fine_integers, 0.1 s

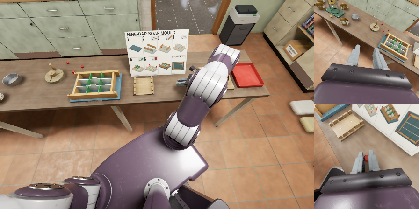R 361 -463 67, 69 39 -60, 49 -87 -1, 17. L 436 402 389, 82 -6 -57, -8 -100 -1, 40. Base. Camera -6 -36 771, 39 -26 -88, -56 -83 0
36125,-46311,6735,-25412,-6579,-12607,1686,43553,40211,38903,27544,-1232,14379,4000,0,0,0

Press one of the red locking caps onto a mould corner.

36170,-46361,7549,-25344,-6587,-12622,0,43559,40195,38909,27542,-1238,14374,4000,-2,-6,2
